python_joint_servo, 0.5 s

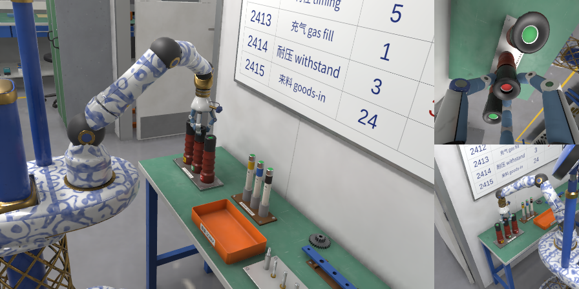R joints 11 42 46 88 -33 64 -129, 543 164 208, 0 -1 -100, -99 16 0, 39, tips 0 -28 146, 24 14 146, -23 14 146. Torso joints 582. Base. Camera -131 -1100 835, 46 77 -43, 87 -48 8
arm.servo_j([0.196, 0.731, 0.800, 1.544, -0.573, 1.118, -2.245])
arm.gripper.move(0.039)
arm.move_thumb(0.000, -0.028, 0.146)
arm.move_index(0.024, 0.014, 0.146)
arm.move_middle(-0.023, 0.014, 0.146)
torso.move(0.582)
base.move(0.000, 0.000, 0.000)

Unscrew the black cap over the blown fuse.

arm.servo_j([0.259, 0.781, 0.917, 1.542, -0.665, 1.158, -2.763])
arm.gripper.move(0.044)
arm.move_thumb(0.000, -0.031, 0.146)
arm.move_index(0.026, 0.015, 0.146)
arm.move_middle(-0.025, 0.015, 0.146)
